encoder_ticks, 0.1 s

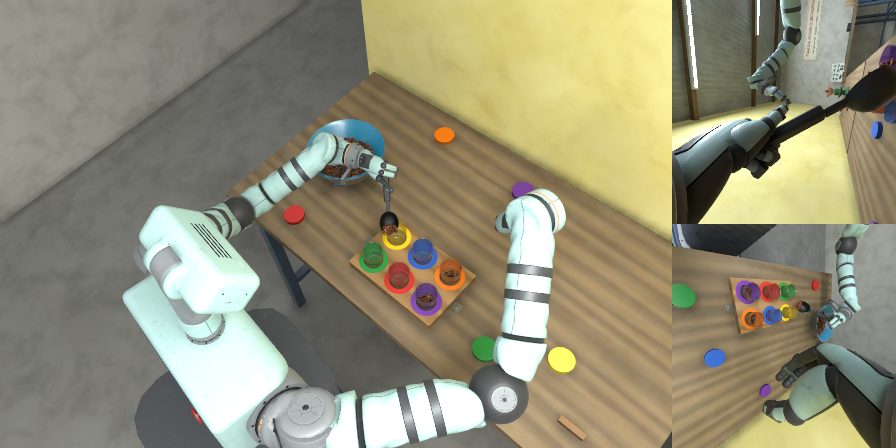R joints 82 54 -41 77 120 -104 -50, 618 -215 328, 61 -20 -77, -23 88 -41, 26, tips 13 20 104, 17 59 105, 4 59 105. L joints 40 30 -9 78 131 -63 -87, 610 133 195, 64 -60 -48, 16 72 -68, 0, tips 55 -80 67, 19 -34 51, 4 -35 46. Torso joints 266. Base. Camera 58 -500 1292, 26 49 -83, 76 -63 -13
2984,2658,1585,2921,3411,862,1475,26,13,20,104,17,59,105,4,59,105,2498,2393,1945,2931,3537,1332,1058,0,55,-80,67,19,-34,51,4,-35,46,266,0,0,2048

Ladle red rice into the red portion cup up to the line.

2984,2659,1585,2922,3412,862,1475,26,12,20,105,17,59,105,4,59,105,2550,2335,1891,2900,3556,1266,1058,0,54,-80,67,20,-36,48,4,-39,44,266,0,0,2048
